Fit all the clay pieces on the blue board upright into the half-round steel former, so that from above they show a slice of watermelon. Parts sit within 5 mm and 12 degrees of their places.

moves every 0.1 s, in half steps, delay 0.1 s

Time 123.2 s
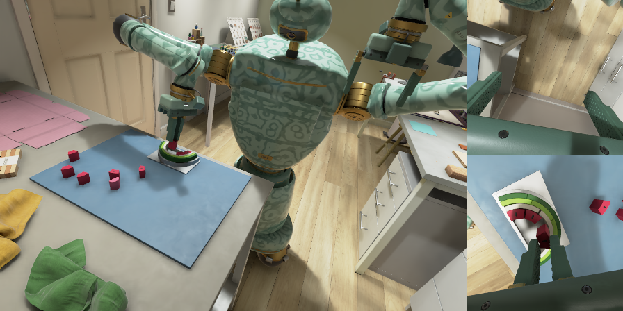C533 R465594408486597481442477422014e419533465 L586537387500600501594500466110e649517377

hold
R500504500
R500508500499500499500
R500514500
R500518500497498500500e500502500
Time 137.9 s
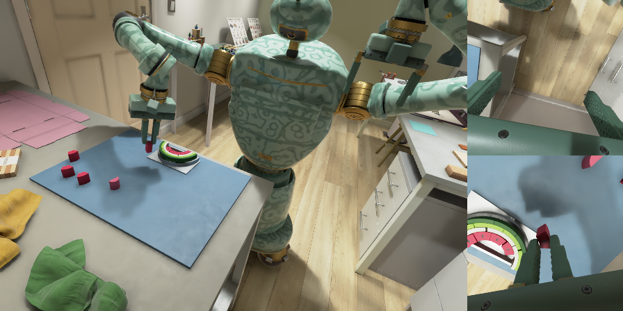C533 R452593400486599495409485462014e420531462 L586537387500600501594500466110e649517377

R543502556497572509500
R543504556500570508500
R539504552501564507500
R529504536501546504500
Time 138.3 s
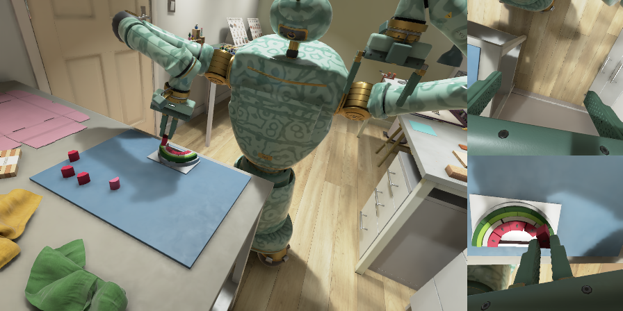C533 R461594412479598503403478513014e421530460 L586537387500600501594500466110e649517377

R516502521503526503500
R506500508503510500500
R503500503
hold
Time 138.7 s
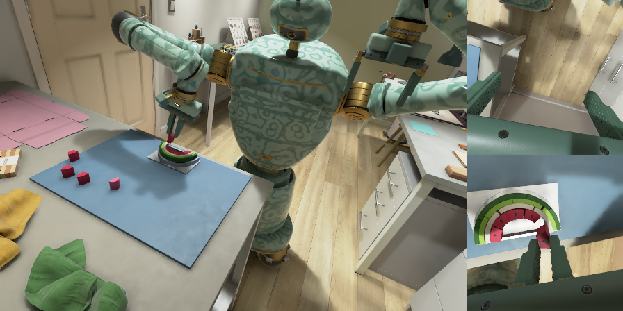C533 R464594416478597508407476529014e421530457 L586537387500600501594500466110e649517377

R500500500500500500500
hold
R501504501
R501508501497498500500
R500514500
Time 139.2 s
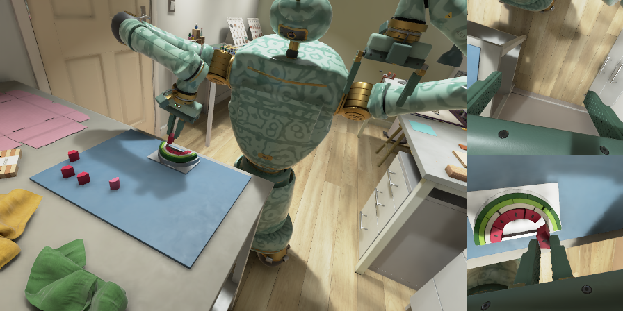C533 R464595416478597507407477529014e421530457 L586537387500600501594500466110e649517377

R499516501499498501500
R497514497500486500500e500500500
R496510496500472500500e500496506
R497512497500478500500
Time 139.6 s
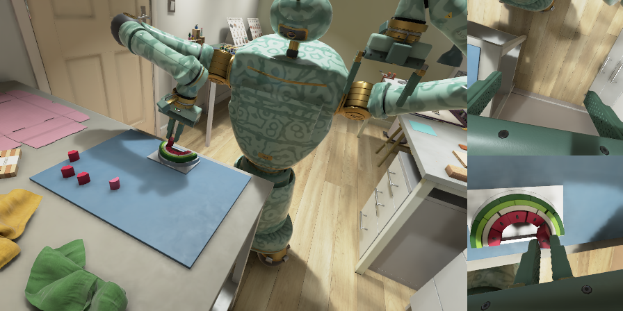C533 R463598415477597504405477518014e421531457 L586537387500600501594500466110e649517377

R499516499
R499518501
R499516501
R501512501
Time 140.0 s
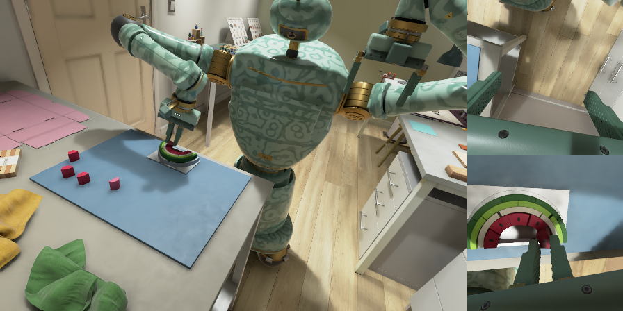C533 R463602415477597503404477515014e421532457 L586537387500600501594500466110e649517377

R501506501499500501504
hold
hold
hold
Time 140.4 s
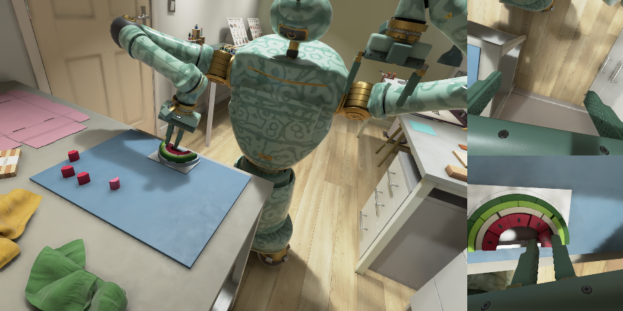C533 R463603415476597503404476515018e421533456 L586537387500600501594500466110e649517377

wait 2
R500488500501502499500
R497478500503502497508
R489470497501502499500
R476466493500506497500
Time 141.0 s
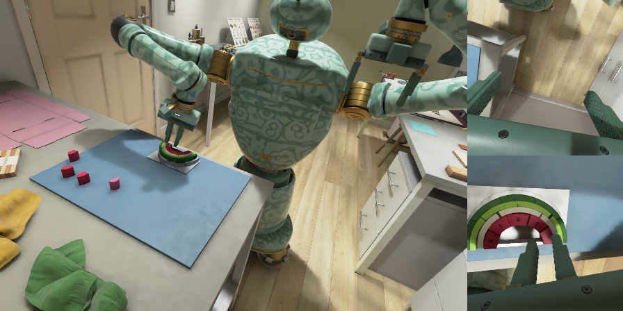C533 R463601415477597504404477516026e421532457 L586537387500600501594500466110e649517377

R443472481500514494500
R413484468499520493500
R395494461497524492500
R388500460496526490500
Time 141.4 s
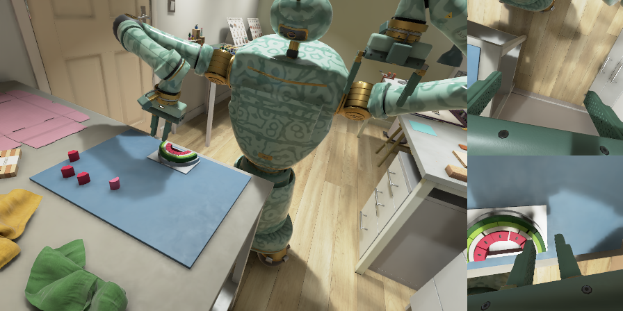C533 R452595411482598505405481525026e419533465 L586537387500600501594500466110e649517377

R384500459494526489500
R382502457496526490500
R384504459494526492500e501502487
R385506457493526493500
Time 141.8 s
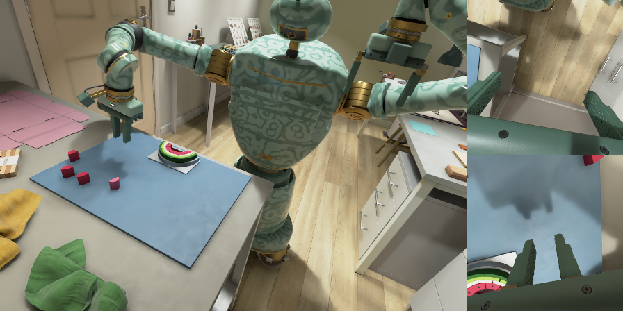C533 R427596402492600505410491543026e418537469 L586537387500600501594500466110e649517377

R389508459493526493500
R401510461493524493500
R429508472494516497500
R460504486497508500500
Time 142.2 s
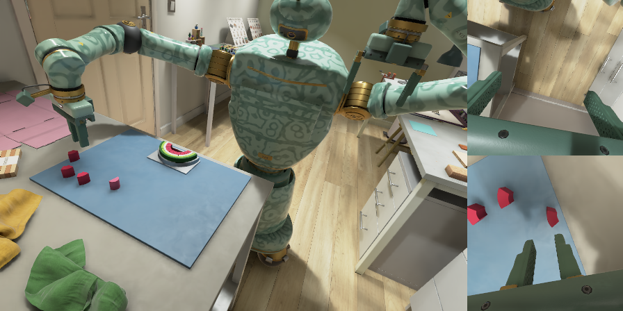C533 R404597393501600502420500560026e418538462 L586537387500600501594500466110e649517377

R482500493499504501500
R494500497499502501500
hold
hold
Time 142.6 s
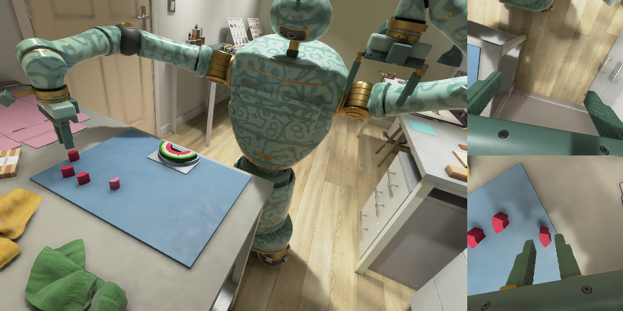C533 R398598391501600500422501563026e419538459 L586537387500600501594500466110e649517377

R501510501
R501522501
R501526501
R500524500
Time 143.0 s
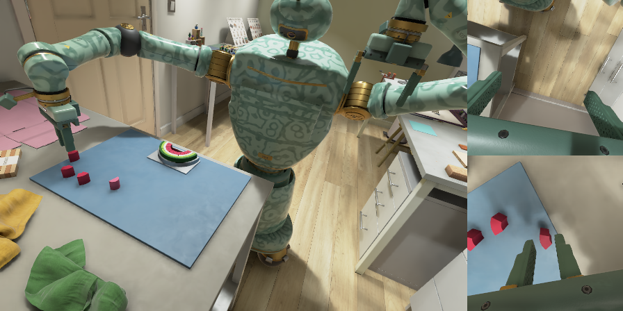C533 R398600391501600500422500563026e419539459 L586537387500600501594500466110e649517377

R501516501
R501510501
R501506501
hold
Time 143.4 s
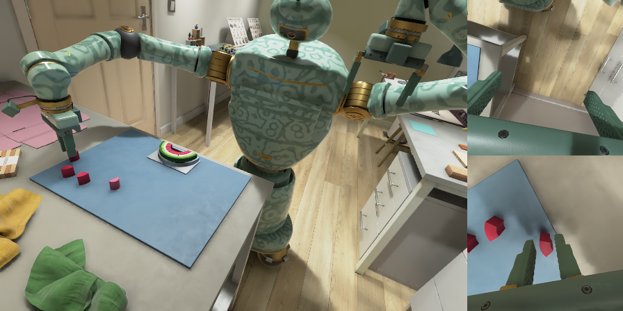C533 R399604391501600500422500563026e418541459 L586537387500600501594500466110e649517377

R500498500
R500498500500498500486
hold
R501498501500500500500
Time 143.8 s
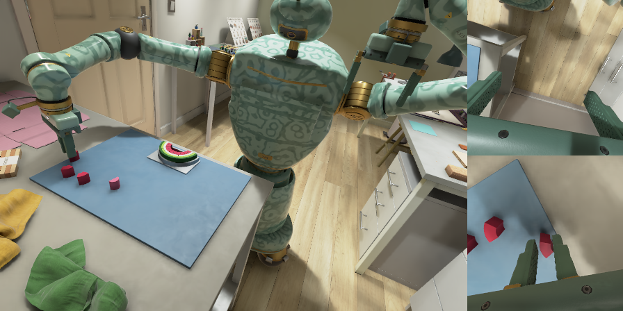C533 R399605391501600500422500563014e418541459 L586537387500600501594500466110e649517377

hold
R499498501500500500497
hold
hold
hold
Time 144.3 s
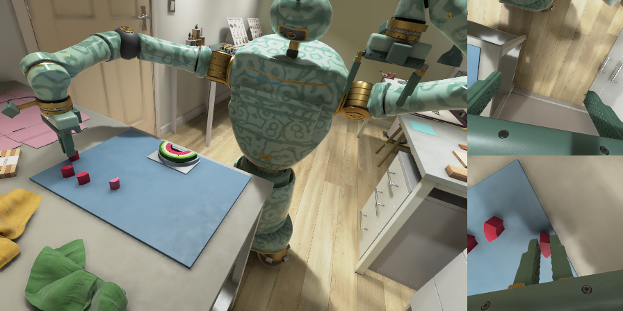C533 R398605391501600500422500563014e418541459 L586537387500600501594500466110e649517377

R503488500
R509474503500502500500
R528458508499506499500
R552450515497512497500
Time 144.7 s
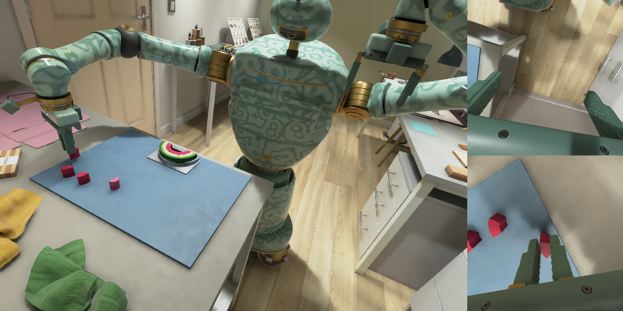C533 R400601391501600500423501564014e418540459 L586537387500600501594500466110e649517377

R581454523494520494500
R606466529493524493500
R618482531493526493500
R619494533494528492500e496510538
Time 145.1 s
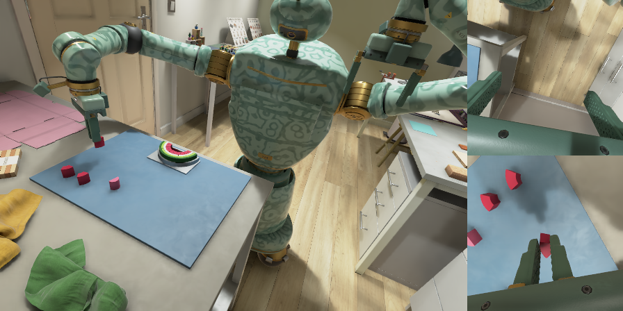C533 R422593397504600494435507576014e417540472 L586537387500600501594500466110e649517377

R621500531494528492500e497510531
R621500531493528493500e499508521
R621502531490528493500e499508513
R619502530490528493500e500500503
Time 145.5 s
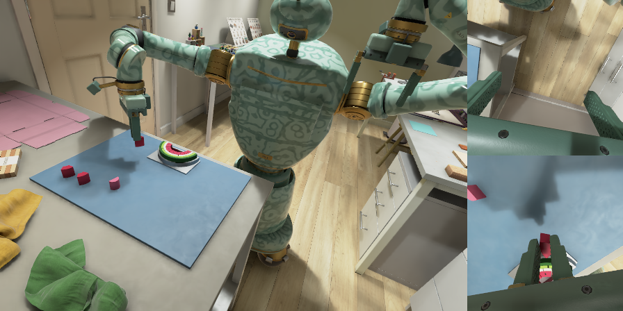C533 R444593403506599489450513586014e417541476 L586537387500600501594500466110e649517377

R615504531493526493500
R604504529493524493500
R574504519494516494500
R543504511497510497500
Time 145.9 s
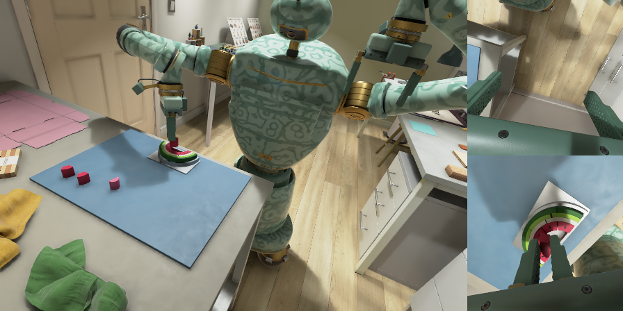C533 R467594409506598481467520593014e417541474 L586537387500600501594500466110e649517377

R518502504
hold
hold
hold
R501504501500500497500
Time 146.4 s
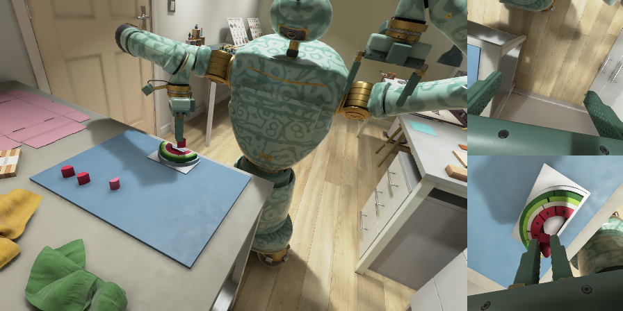C533 R470594409506598481470520593014e417540472 L586537387500600501594500466110e649517377

R501510501501500496500
R501514501
R501518501
R503520500500496500500
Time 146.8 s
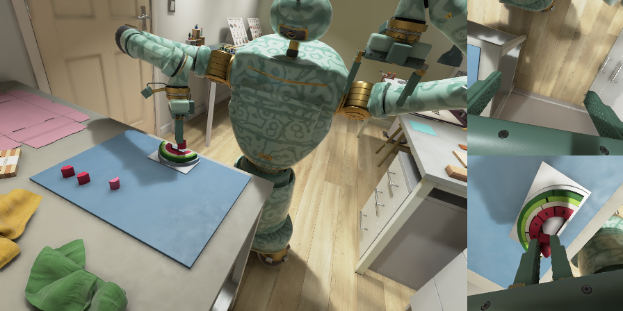C533 R470596409508598481471520594014e417541472 L586537387500600501594500466110e649517377

R503522500500490500500
R503520497500486500500
R503514497500482500500
R503510500500484500500
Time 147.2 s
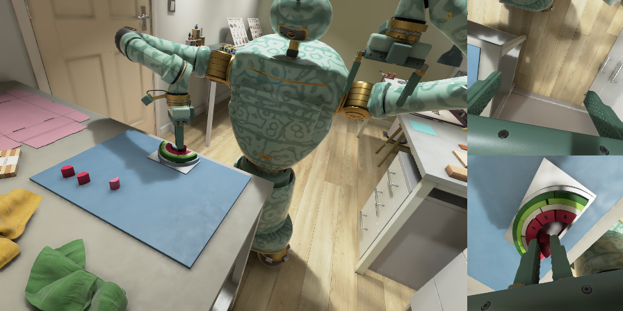C533 R471601409509598482465520591014e417543471 L586537387500600501594500466110e649517377

R503506500500488500500
R501504499500492500500
hold
R501500501500498500500
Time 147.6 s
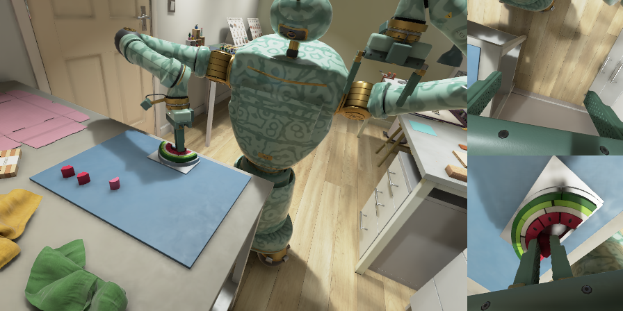C533 R471603409511598483456520588014e417543471 L586537387500600501594500466110e649517377

R501500501500498500504
hold
hold
hold
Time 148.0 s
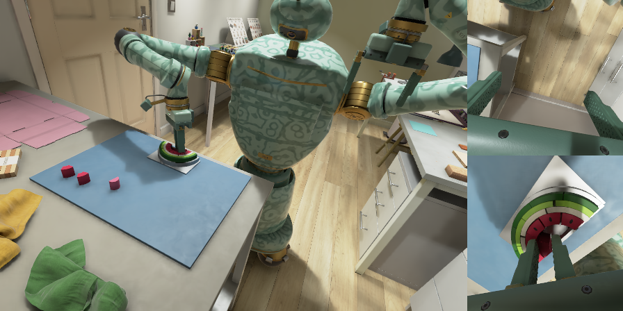C533 R471603408511598484455520587018e417543470 L586537387500600501594500466110e649517377

hold
hold
R500490500499500501500
R497478500497500503508
R491470494499498504500e500482503
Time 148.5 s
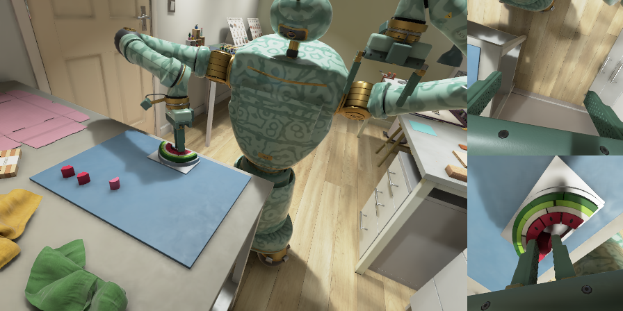C533 R471602408511598483455520587018e417543470 L586537387500600501594500466110e649517377

R480466486500496503500
R452474467506494503500
R426486447507490504500
R410496437509488506500
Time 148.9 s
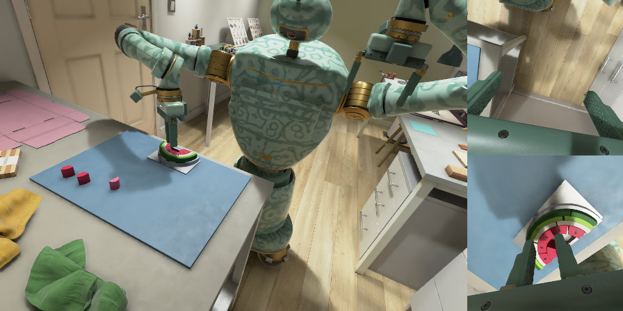C533 R463596403509598485451517586026e417540470 L587537387500600501594500466110e649517377

R405500435509488506500
R402500432509486506500e509480453
R402500432507486507500
R400502430506488508500
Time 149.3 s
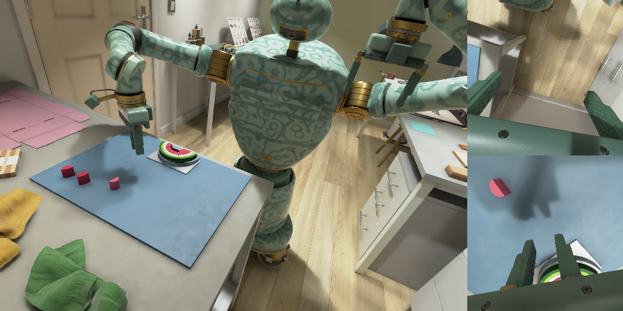C533 R443595389507599493443510581026e418537463 L586537387500600501594500466110e649517377

R400508430507488510500
R406510433507488510500
R416508440506488508500
R440506458503492506500
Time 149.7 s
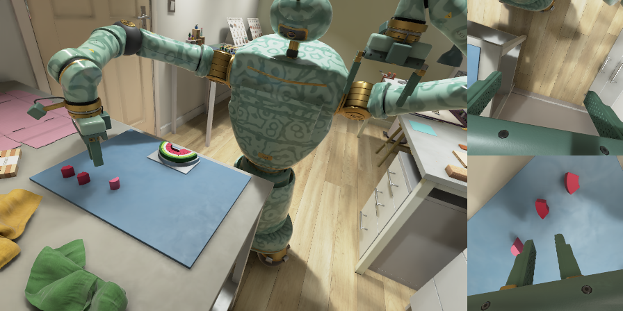C533 R422597374503600499435503576026e423535448 L586537387500600501594500466110e649517377

R464506476501494504500
R484504490
hold
hold
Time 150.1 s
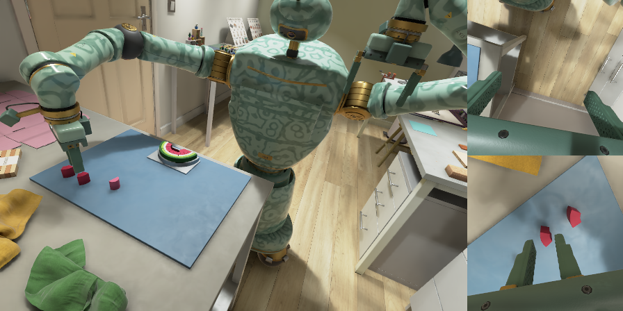C533 R416598369501600500432500574026e426536440 L586537387500600501594500466110e649517377

hold
R499508501
R499520501
R500526500
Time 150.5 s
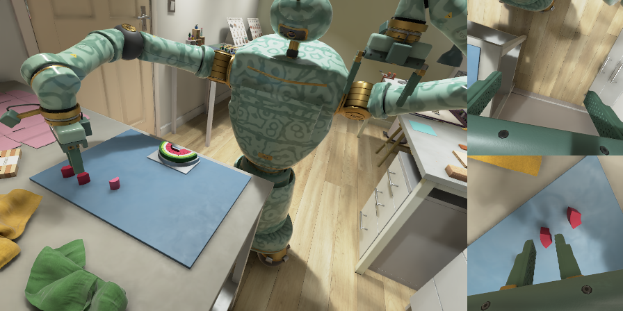C533 R416599369501600500432500574026e426537440 L586537387500600501594500466110e649517377

R501524501
R501518501
R500510500
R500504500
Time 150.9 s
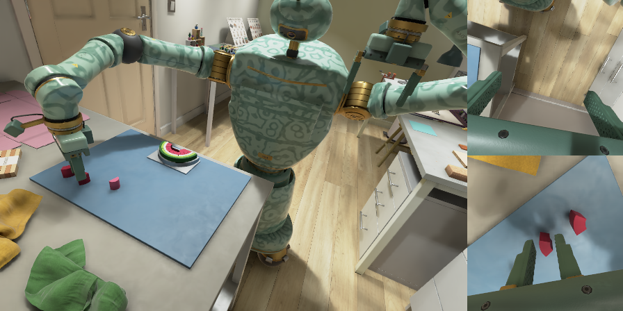C533 R416604369501600500432500574026e426539440 L586537387500600501594500466110e649517377

hold
hold
R501498501500498500486
hold
